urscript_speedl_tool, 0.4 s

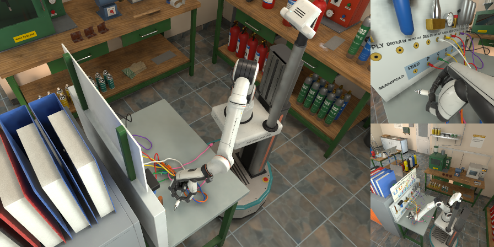R -11 1333 634, -26 81 -52, -90 -1 44, 0, tips 24 55 154, 26 74 157, 10 64 89, -14 61 79, -31 59 72. Base. Camera 1409, 1 77 64, 100 -1 0

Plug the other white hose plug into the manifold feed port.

speedl(in_tool([-0.012, 0.043, -0.002, -0.39, 0.03, 0.56]), a=5)
rq_move(255)
set_thumb([0.000, 0.000, 0.000])
set_index([0.000, 0.000, 0.000])
set_middle([0.000, 0.000, 0.000])
set_ring([0.000, 0.000, 0.000])
set_little([0.000, 0.000, 0.000])
set_base([0.000, 0.000, 0.000])
